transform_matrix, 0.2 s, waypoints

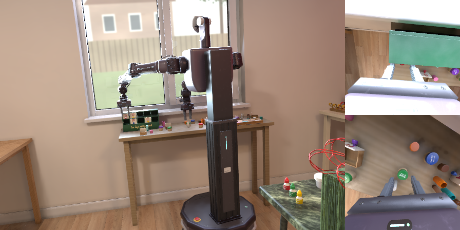R 476 0 71, 0 0 -100, 34 -94 0, 46. L 580 504 147, 7 -2 -100, -17 -99 0, 40. Base. Camera -1496 730 481, 94 -28 -17, -30 -95 -7
right matrix: 0.939 0.343 0.000 0.476 0.343 -0.939 0.001 0.000 0.001 -0.001 -1.000 0.071; gripper: 0.046
left matrix: 0.983 -0.172 0.070 0.580 -0.171 -0.985 -0.017 0.504 0.072 0.004 -0.997 0.147; gripper: 0.040
base: 0.000 0.000 0.000

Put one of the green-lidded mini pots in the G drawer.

right matrix: 0.937 0.348 0.004 0.476 0.348 -0.937 0.001 0.000 0.004 0.001 -1.000 0.071
left matrix: 0.984 -0.169 0.058 0.584 -0.169 -0.986 -0.012 0.503 0.059 0.002 -0.998 0.147
base: 0.000 0.000 -0.001
